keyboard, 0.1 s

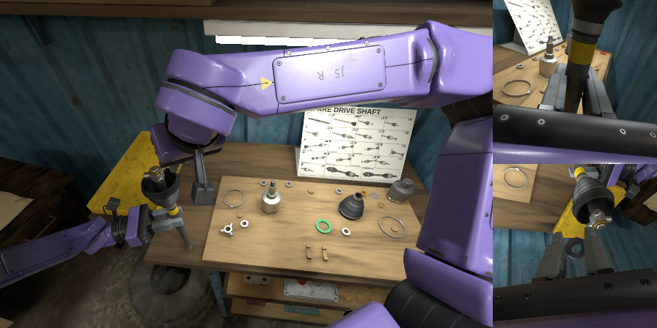R -119 285 293, -36 84 41, -85 -12 -51, 27. L -186 521 320, 97 -1 25, 25 0 -97, 25. Base. Head -23 45. Camera 713, 0 71 71, 100 0 0

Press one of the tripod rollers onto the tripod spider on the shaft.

R> a9 f4 s4 i1 q1 l1 x26 L> x10
